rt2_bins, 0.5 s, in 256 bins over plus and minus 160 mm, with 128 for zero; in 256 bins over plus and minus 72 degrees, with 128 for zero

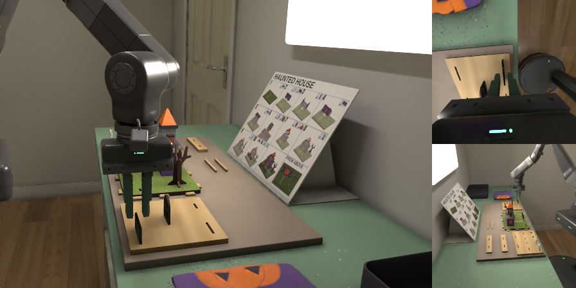R 353 -460 77, 0 0 -100, -99 17 0, 16. Base. Camera 165 -1072 366, 46 85 -26, 88 -47 4

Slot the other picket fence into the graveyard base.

0 128 128 106 128 128 128 218 128 128 128
